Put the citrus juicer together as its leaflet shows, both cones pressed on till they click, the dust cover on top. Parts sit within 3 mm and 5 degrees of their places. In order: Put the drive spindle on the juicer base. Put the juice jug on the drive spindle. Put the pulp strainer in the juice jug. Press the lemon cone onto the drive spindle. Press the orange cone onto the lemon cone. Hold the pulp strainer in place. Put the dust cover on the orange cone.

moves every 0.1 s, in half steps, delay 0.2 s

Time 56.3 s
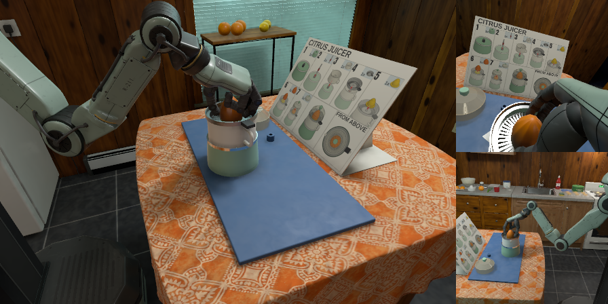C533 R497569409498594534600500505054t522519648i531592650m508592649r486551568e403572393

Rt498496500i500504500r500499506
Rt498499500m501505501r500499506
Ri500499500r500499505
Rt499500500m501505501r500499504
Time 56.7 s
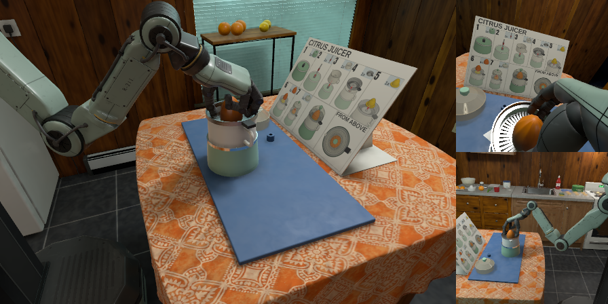C533 R497569409498594534600500505068t520512649i531600650m508598649r486550574e403572393

Rm500505500
hold
Rt499499500
hold
R502498500m500505500
R502488500e500484500
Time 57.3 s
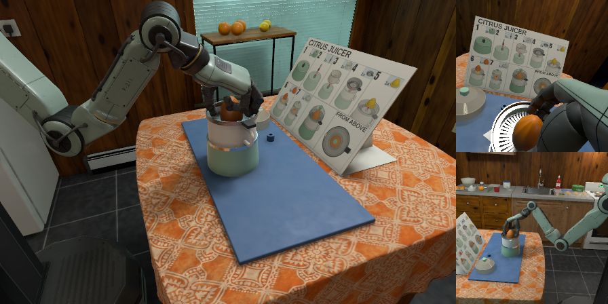C533 R497569409499594534600500505068t520513649i531600650m509600650r486549579e403572393

R502472500e500468500
R500458500m499500500e502458500
R498448500m500496500e506456498
R498450500e506456498
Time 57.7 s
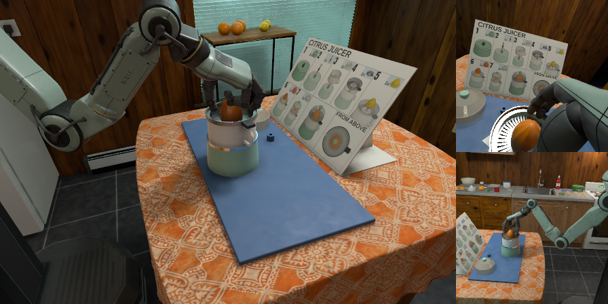C533 R497564409498594534600500505071t519512649i531600650m509604650r486549579e403568393

R500460500t501500500m500497500e502460500
R502464500e500462500
R500464500e500462500
R500462500e500462500
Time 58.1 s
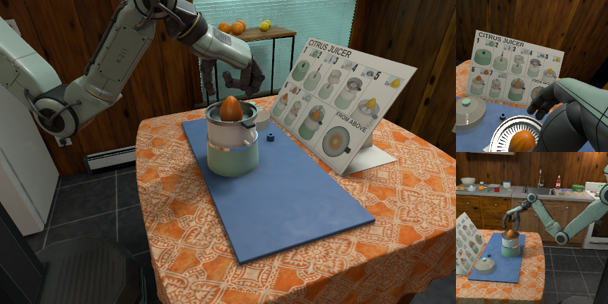C533 R497553409498594534600500505069t519512649i531600650m508600650r486549579e404557393

R500462500e498462500
R500462500e498460500
R500466500e496462500
R500478500e492470500
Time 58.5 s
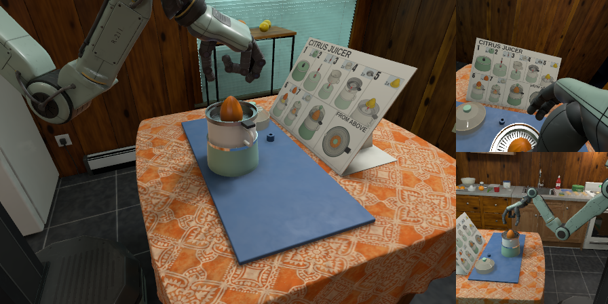C533 R497545409498594534600500505069t520512649i531600650m508600650r486549579e404550393

hold
hold
hold
hold
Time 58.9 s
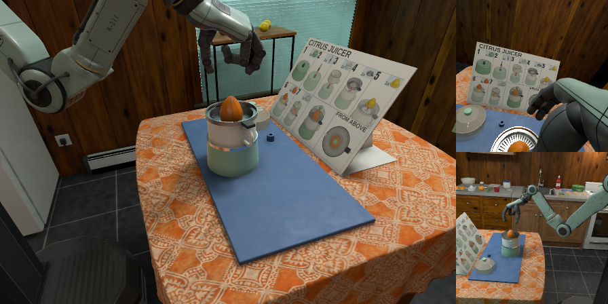C533 R497542409498594534600500505069t520512649i531600650m508600650r486549579e403544393

hold
R505508520498498500500t500502500i500498500m500498500
R511522542494496500500t500506500i500494500m500494500
R518536565488494498500t500509500i500491500m500491500
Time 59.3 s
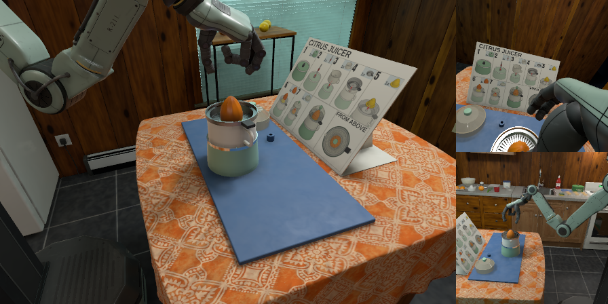C533 R497542410498594534600500505069t520512649i531600650m508600650r486549579e403544393

R523546583486494498500t500511500i500490500m500489500
R525552595484492498500t500504500i500495500m500495500
R527552597482492497500t500503500i500496500m500496500
R527552599484492496500t500503500m500498500
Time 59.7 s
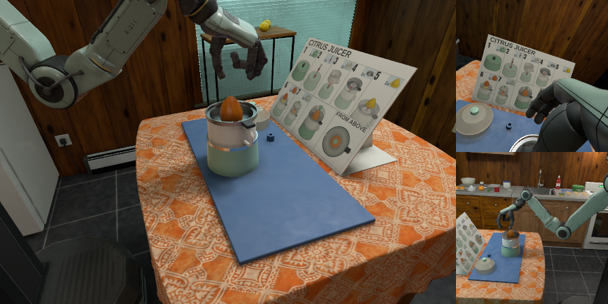C533 R502551425497597525599501510048t520522649i531589650m508589650r486549579e403545400

R525554599484492496500t500502500i499497500
R525556599484492494500t501513498i499492499m500493498r500500498
R527554597484492494500t500501500i500499500m500499500r500500501
R525552593484492494500i500502500m500501500r500500501
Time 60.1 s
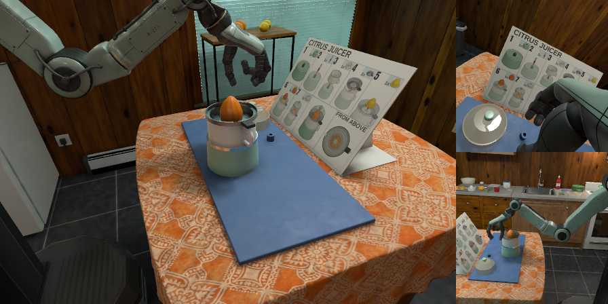C533 R508565449497599510598501517039t520527648i530584650m508586649r486549579e404542414

R523550583486492494500t499495501
R514544556i500502500
R507538526498498496500
R502522506
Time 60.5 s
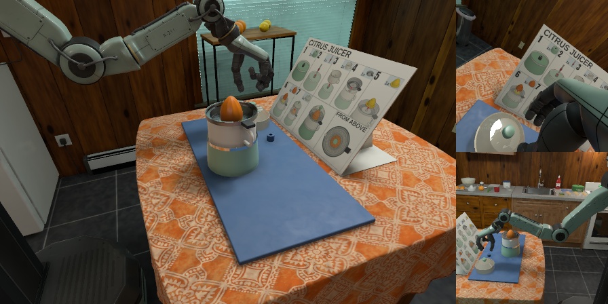C533 R513574465499600501597501523041t520526649i530586650m508586650r486549580e407539422

hold
hold
R504514508t500502500i500498500m500499500
R506530516t500504499
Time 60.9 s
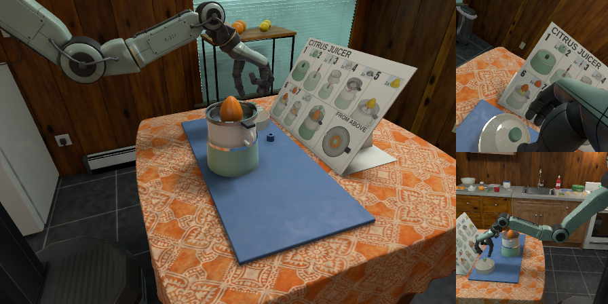C533 R513578466500600500597500523042t520526649i531587650m508586650r486549580e407539424

R504540512t501511498i500495499m500496499r500500498
R502544504t500501500i500499500m500498500r501500500
R500540498t500504500i500497500m500498500r500500499
R500528498t499495501i500501501m500501501r500500501
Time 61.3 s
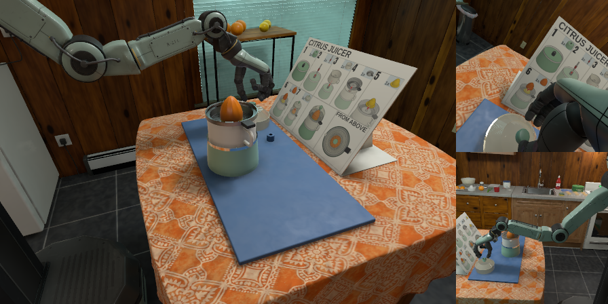C533 R514587469500600500597500523031t520533648i531583649m508584649r486549579e407538425

R500514500i500501500
hold
R500500500
hold
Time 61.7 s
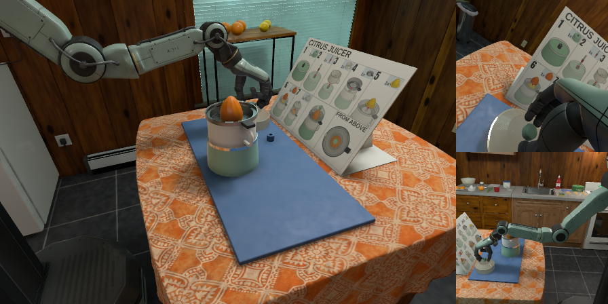C533 R514591469500600500597500523036t519529649i531583650m508584650r486549580e406539425

Rt500502500i500499500m500498500
Rt500505500i500495500m500495500
Rt500505500m500495500
Rt500505500i500495500m500495500
Rt500504500i500495500m500495500
Rt500504500i500495500m500495500
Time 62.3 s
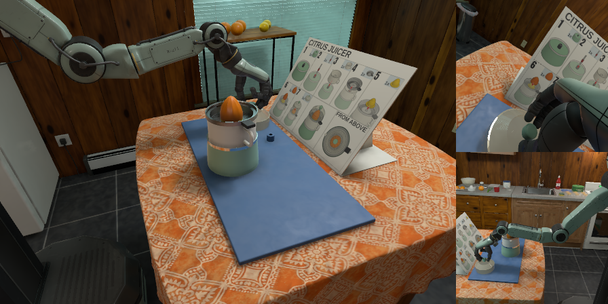C533 R514591468500600500597500523029t519532649i531580650m508580650r486549580e406539425

Rt500499500i500495500m500495500
Ri500495500m500495500
Ri500499500m500498500
Rt500507499i500499499m500498499r500500499
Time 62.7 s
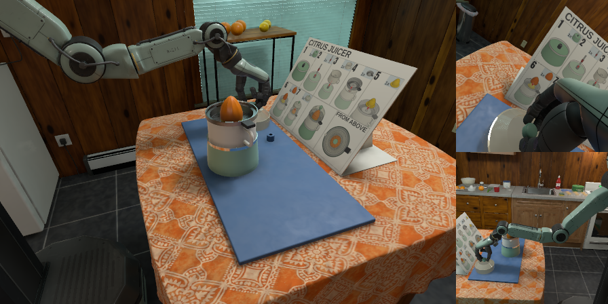C533 R514591468500600500597500523021t520535649i531575650m508575650r486549580e406539425

Rt501512497i499497498m500497498r500500496
Rt501515496i499494498m500495497
R500496500r500500496
R500474500t501512497m500494497r500500497
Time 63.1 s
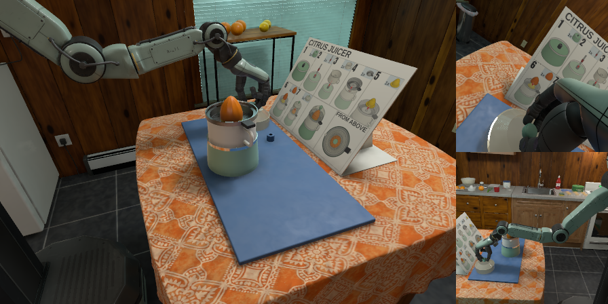C533 R514591468500600500597500523018t520536648i531573649m508573650r486549577e406539425

R500448500r500500497
R500418496r500501497
R498396490m499494498r500501497
R493388480
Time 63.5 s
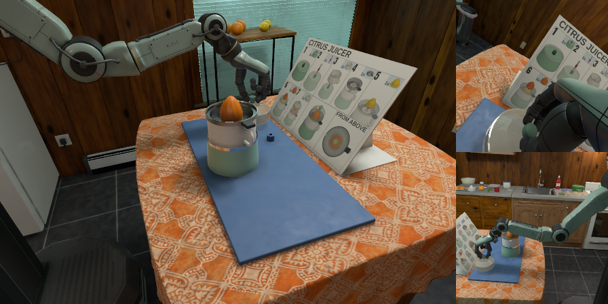C533 R514580468501600500597499523017t520537648i531573650m509573649r487549573e407538425

R489390466498502502500r500501497
R484396448
R482406433500504502500
R478420419r500501498
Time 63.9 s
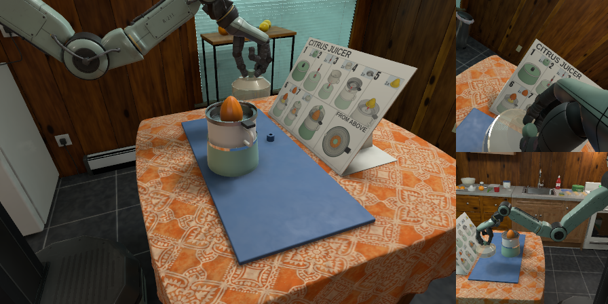C533 R512556461501600500598499522017t520537648i531573650m508572649r486550569e410536423

R473430409500504502500
R471444401498504502500
R471452395498504504500
R469458393500504504500
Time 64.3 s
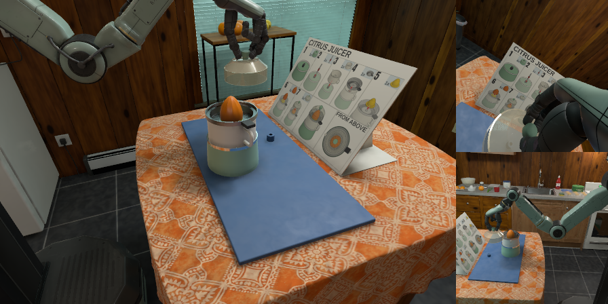C533 R507542444502600501598498519017t520537648i531573650m508572649r486551567e411537418

R469462393500504502500
R471474395498506502500
R473490407
R482516441
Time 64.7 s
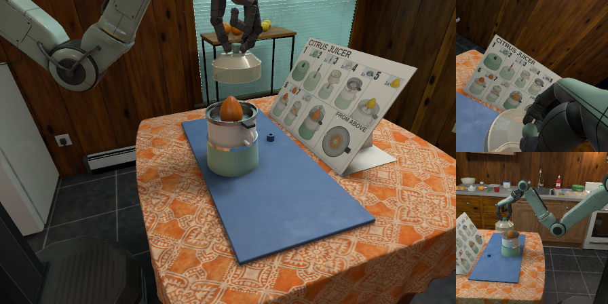C533 R500532418501600500599499515017t520537648i531573650m508572649r486551567e412538405

R493534474500502502500
R498528494
hold
hold
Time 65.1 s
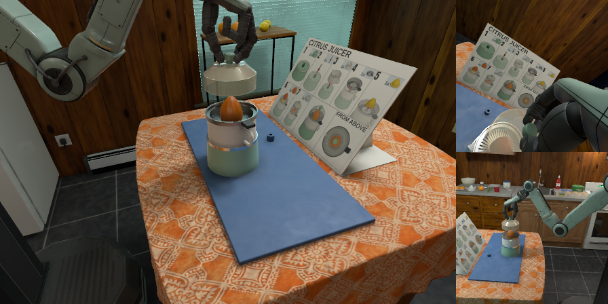C533 R497537410500600501599500514017t520537648i531573650m508572649r486551567e409541401

hold
R500518498
R502538498
R500548500
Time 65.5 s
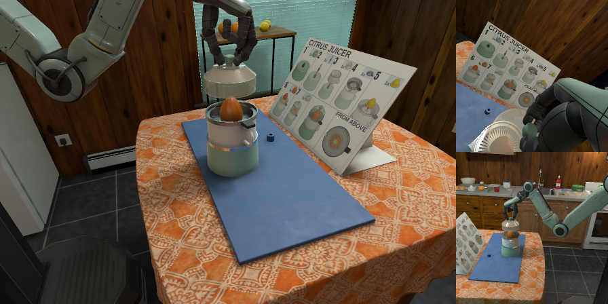C533 R497537410500600500599500514017t520537648i531573650m508572649r486551567e408541401

R500548500
R500540500
R500528500
R498524500
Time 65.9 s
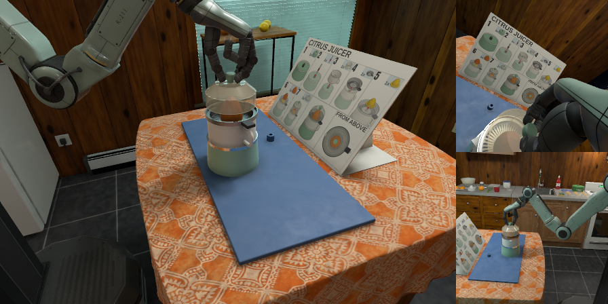C533 R497548410500600500599500514017t520537648i531573650m508572649r486551567e403545401

R498520500
R500510500
hold
hold
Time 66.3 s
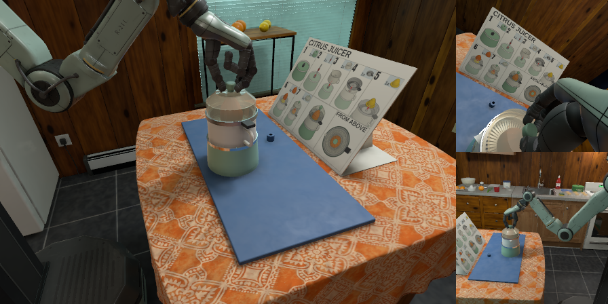C533 R497553410500600500599500514017t520537648i531573650m508572649r486551567e399547401

R500502500t500509498i499495499m500496499
Rt500503499i500498499m500499499
Rt500499500i500501500m500501500
R500500500
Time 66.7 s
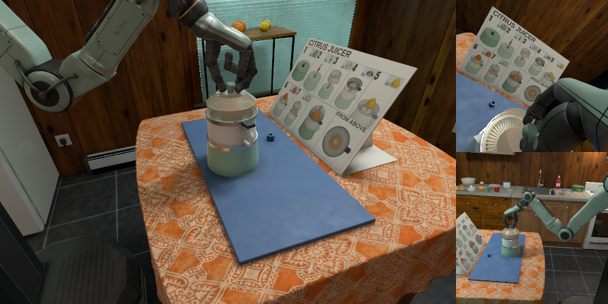C533 R497553410500600500599500514017t519536648i531573650m508572650r486551567e399547401

R500498500i500501500m500501500
R500494500t500499500i500501500m500501500
R500476500t500497500i500504500m500503500
R498456496t500493500i500508500m500509500r500499504
R497438480t500491500i500510500m500511500r500499506
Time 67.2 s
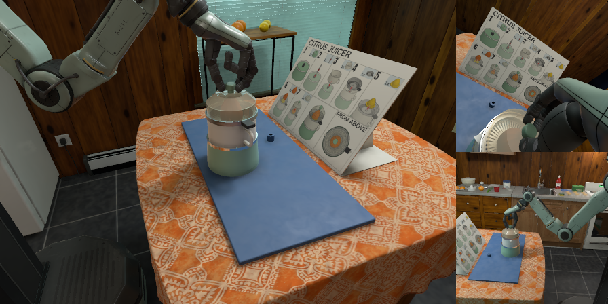C533 R497552410500600500599500514021t519534648i531575650m508574650r486551567e399547401

R495432462t500490500i500511500m500512500r500499506
R490440438t500489500i500511500m500511500r500499507
R486456420t500489500i500511500m500511500r500499506
R483464416t500488500i500511500m500511500r500499505
